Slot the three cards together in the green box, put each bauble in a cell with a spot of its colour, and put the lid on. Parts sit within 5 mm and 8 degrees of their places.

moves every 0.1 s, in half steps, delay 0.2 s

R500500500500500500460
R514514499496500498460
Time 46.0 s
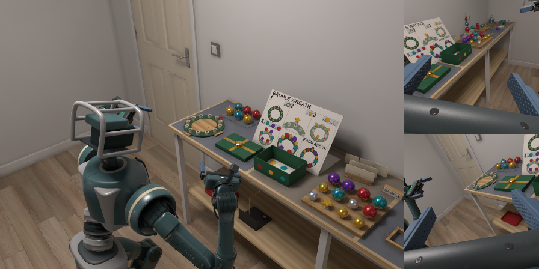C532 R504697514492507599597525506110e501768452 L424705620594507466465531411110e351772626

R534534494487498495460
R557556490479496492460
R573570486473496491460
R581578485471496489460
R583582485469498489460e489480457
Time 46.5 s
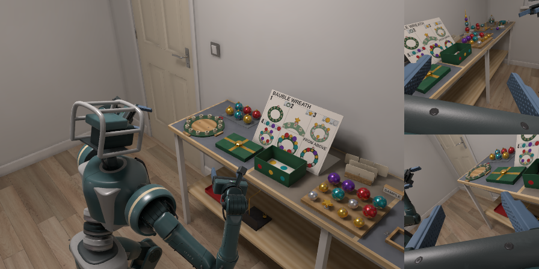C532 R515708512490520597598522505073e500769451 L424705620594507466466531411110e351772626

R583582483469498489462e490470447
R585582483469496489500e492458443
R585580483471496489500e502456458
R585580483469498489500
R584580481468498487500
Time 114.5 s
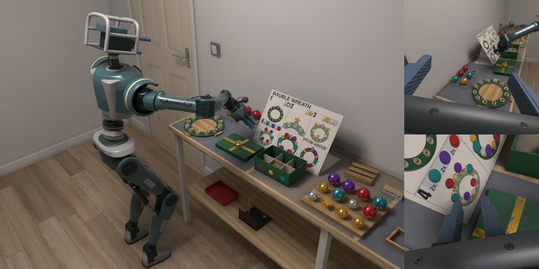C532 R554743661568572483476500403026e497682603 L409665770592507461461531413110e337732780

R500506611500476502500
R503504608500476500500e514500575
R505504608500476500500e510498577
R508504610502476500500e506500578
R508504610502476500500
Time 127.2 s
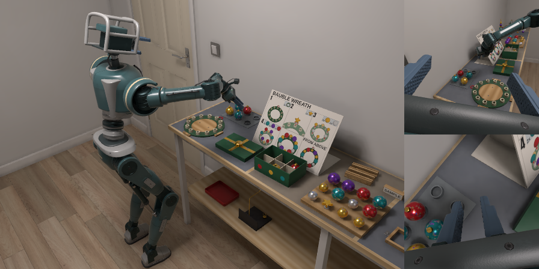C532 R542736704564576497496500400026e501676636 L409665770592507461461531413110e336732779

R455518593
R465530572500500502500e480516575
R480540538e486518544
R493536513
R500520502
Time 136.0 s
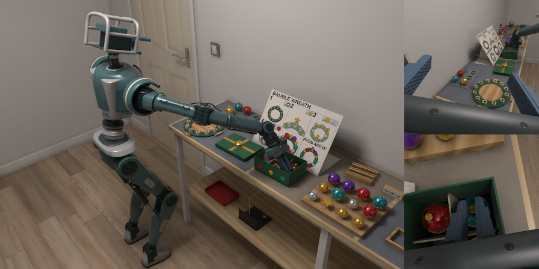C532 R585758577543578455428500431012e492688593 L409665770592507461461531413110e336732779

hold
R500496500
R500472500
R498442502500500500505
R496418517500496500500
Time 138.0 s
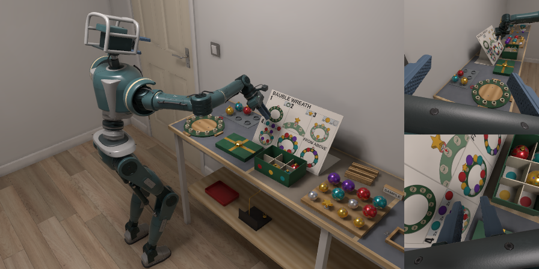C532 R570721645558580484475499403026e493675595 L409665770592507461461531413110e336732780

R473508611502474502500e520486554
R471514612500474504500e520498558
R471520610500474502500e518500560
R473526609500474502500
R473532607502474502500
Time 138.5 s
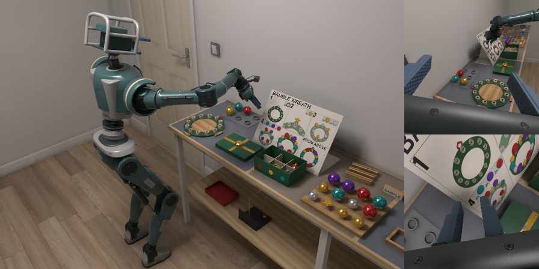C532 R563723675558581498499498400026e498672610 L409665770592507461461531413110e336732779

R473534607502474502500
R473538605500474502500
R473540605500476502500
R471542606500476502500e502518576
R473540603502476502500e498516579
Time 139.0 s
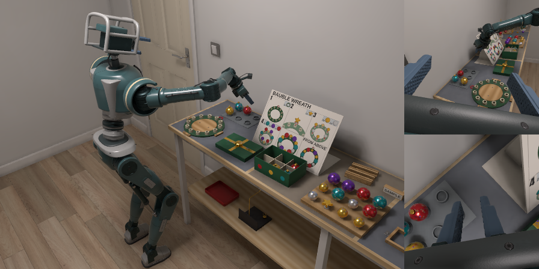C532 R556732704556582512522499402026e501676629 L409665770592507461461531413110e336732779

R472538601502476502500
R474538595500476500500
R478528579500480500500
R484520556502486500500
R493510529
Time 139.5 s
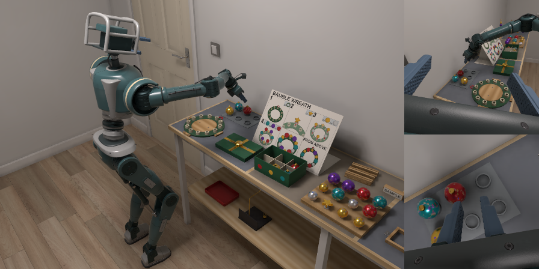C532 R549743730551583523542499409026e500681648 L409665770592507461461531413110e336732779

hold
R500500500500500500500
hold
R502502500
R515512506
R528526515
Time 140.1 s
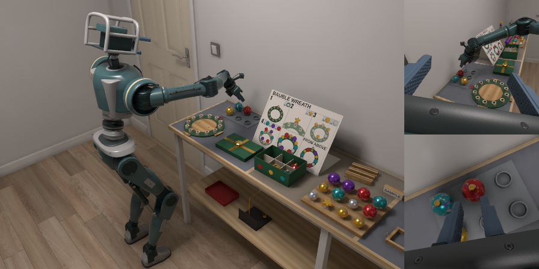C532 R548745736550583526546500411026e499683651 L409665770592507461461531413110e336732779

R538538520
R541542522
R530536517
R517528510
R508522503
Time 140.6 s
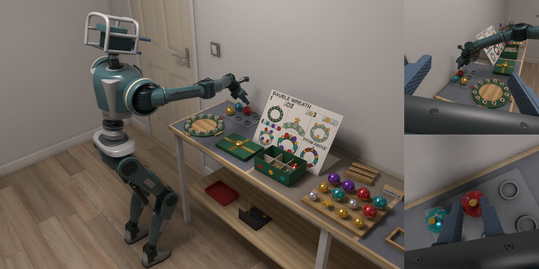C532 R556754740549583526546500411026e495690661 L409665770592507461461531413110e336732779

R504522502
hold
hold
hold
R500500500500500500495
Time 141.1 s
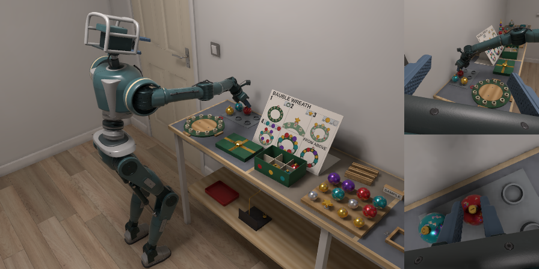C532 R557758741550583526546500411026e494693663 L409665770592507461461531413110e336732779

hold
R500500500500500500495
hold
R500500500500500500495
hold
R500502500500500500497
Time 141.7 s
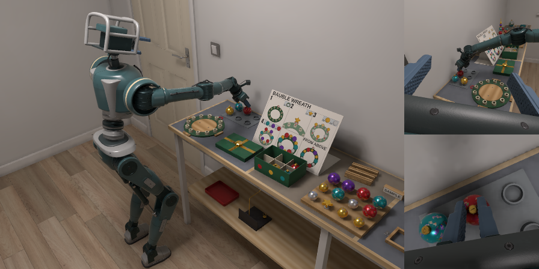C532 R557757740550583526546500411014e494693663 L409665770592507461461531413110e336732779

hold
R498502500500500500497
R498502500500500500497
R500502500500500502497
R500502500500500502497
R500502500500500500497
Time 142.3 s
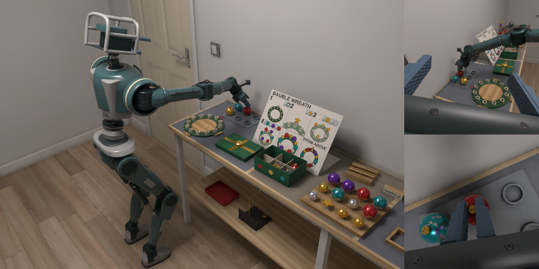C532 R557757740550583526546500411012e494693663 L409665770592507461461531413110e336732779

R498502500500500500497
hold
R500502500500500500497
hold
hold
R500474500
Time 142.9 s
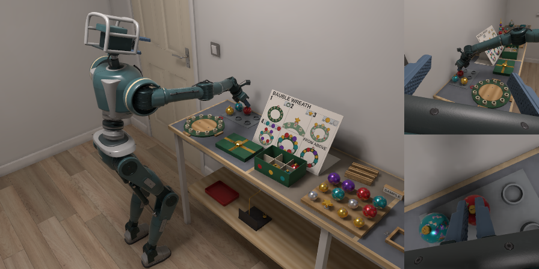C532 R557757740550583526546500411012e494693663 L409665770592507461461531413110e336732779

R500442500
R502410498
R499398492
R494406466500508502500
R491426435498516502500
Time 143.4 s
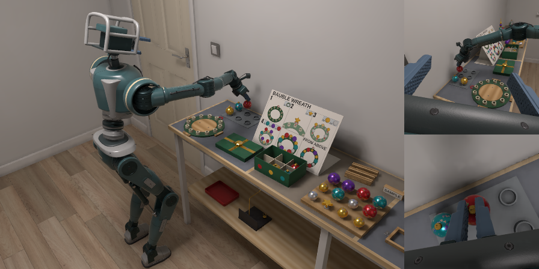C532 R557741740550583526546500411012e496684659 L409665770592507461461531413110e336732779

R488458407498522500500e521454413
R485482391500526500500
R484498383500530500500
R484498383500530500500
R484498385500528500500
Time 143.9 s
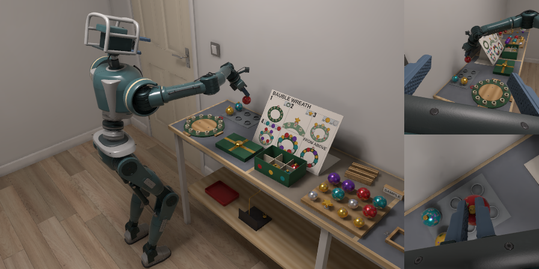C532 R553730716554583516527500404012e501674637 L409665770592507461461531413110e336732780

R486498383498528502500
R490500382498530502500
R494500382500530500500
R498498384500530500500
R500496383500530500500e478500422
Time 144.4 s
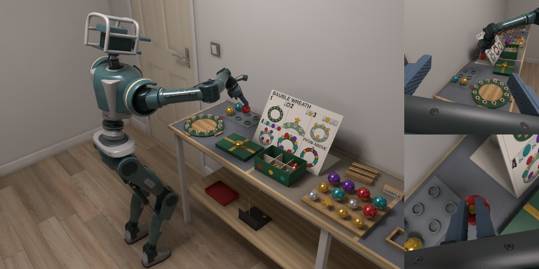C532 R550729686556583501502500400012e499674613 L409665770592507461461531413110e336732780

R504496385498528500500
R508498385498528502500
R514498386500530502500
R518496385500530500500
R522496387498528500500
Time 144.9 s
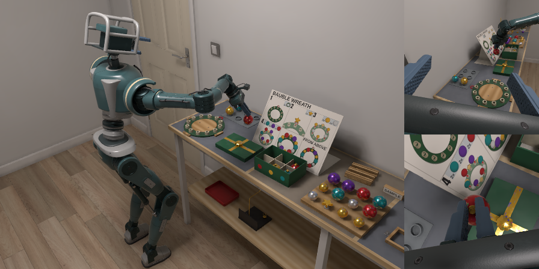C532 R551728655554583487475500403012e492675594 L409665770592507461461531413110e336732779

R524496387498528500500
R527496389500528500500
R529496390500528500500
R529496390500528500500
R529498390498528500500
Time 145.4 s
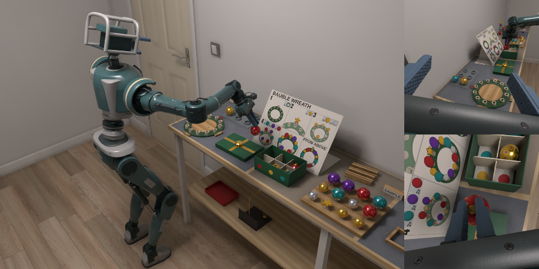C532 R557727625549583473451500413012e484679581 L409665770592507461461531413110e336732779

R526514399498526500500
R521532415500522498500
R513544450500512498500
R504544479500506500500
R500528498
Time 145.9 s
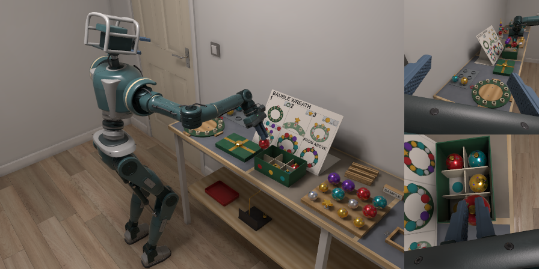C532 R563733601542583464435500424012e480681576 L409665770592507461461531413110e336732779

hold
hold
R500500500
R502504500
R502520500
R502540502
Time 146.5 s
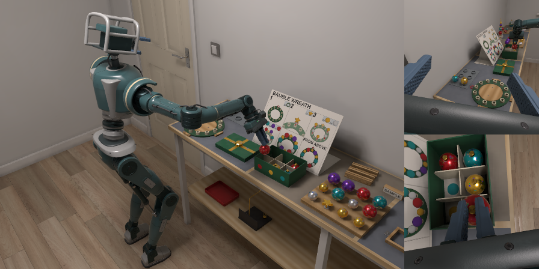C532 R563736601542583463434500425012e480682577 L409665770592507461461531413110e336732779

R500550502e507500507
R500552502e507498509 Le502500498
R500554500
R500552500
R500544500
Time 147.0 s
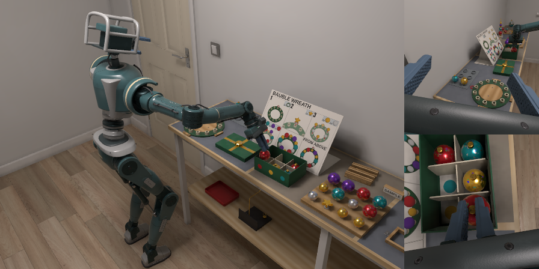C532 R563748601542583463434500425012e482682579 L409665770592507461461531413110e337732779

R500534500
R500524500
R500518500
hold
hold
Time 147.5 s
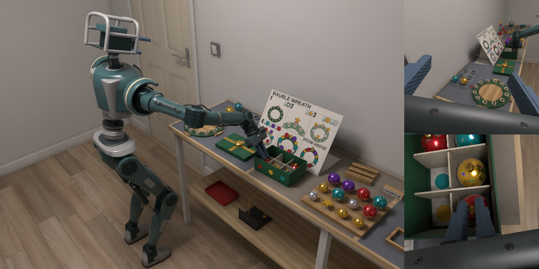C532 R563757601542583463434500425012e484684581 L409665770592507461461531413110e337732779

R498500500
hold
R500500500500500500509
hold
hold
hold
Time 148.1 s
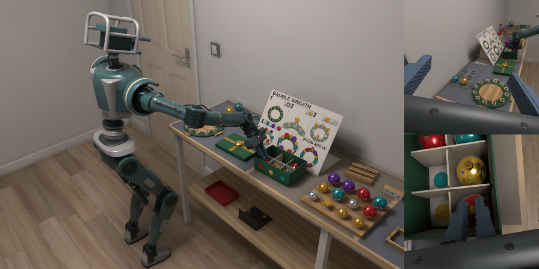C532 R563758601542583463434500425020e484684581 L409665770592507461461531413110e337732779

R500496500
R500472500
R500442502
R497414510500496500500
R492402523500490500505
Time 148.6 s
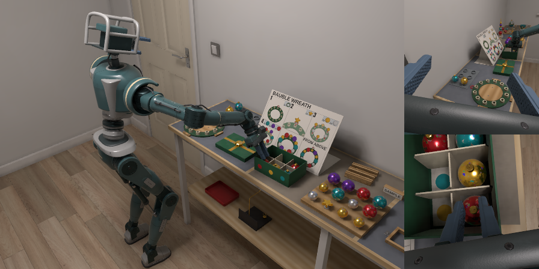C532 R563752601542583463434500425021e482683579 L409665770592507461461531413110e337732779

R483414552500482498500
R476438581500474496500
R472468599500466496500
R469490608500464496500
R467502610502462496500e516490518 Le500500502
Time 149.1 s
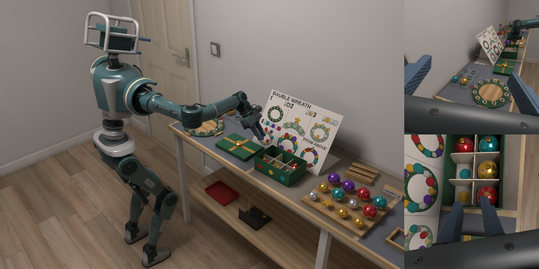C532 R558733617550582472450501414026e481681577 L409665770592507461461531413110e337732779

R466506612502462496500
R466506612501462494500
R464508612500462496500
R466506612500462496500
R466506612502462496500e529490545
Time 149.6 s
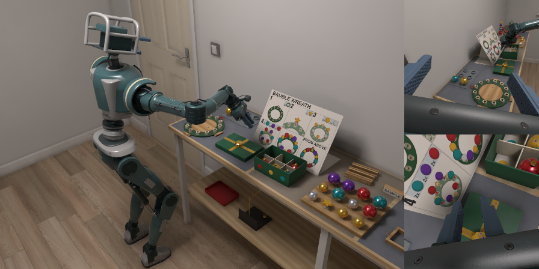C532 R550734647560579491482503402026e486679584 L409665770592507461461531413110e337732779

R464506612502462496500e529488549
R463504610502462496500e528490551
R463506610502462496500e526494554
R464506612502462496500e527496562
R462504613502462496500e525494566
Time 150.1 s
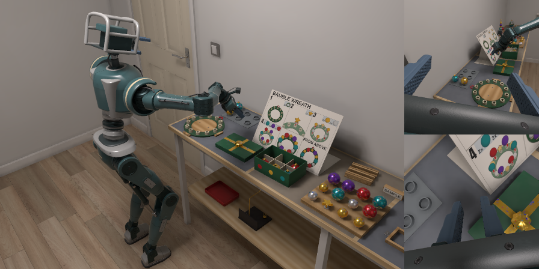C532 R541736677562577513517504402026e494677598 L409665770592507461461531413110e337732780

R462506613501462494500
R461508611499462494500
R461504611500462496500
R461504611502462496500e512496573
R461506611502462496500
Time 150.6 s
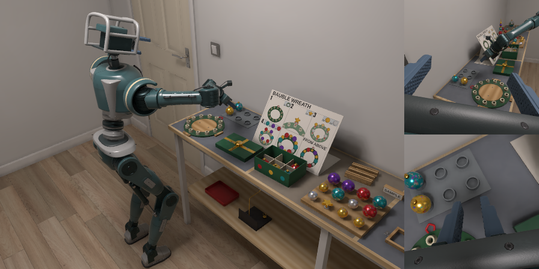C532 R531737707557574534550502413026e500677616 L409665770592507461461531413110e337732780

R463512604502464496500
R465524592502468496500
R476536561502478498500
R489542529500490498500e501518526
R497528506e499510514
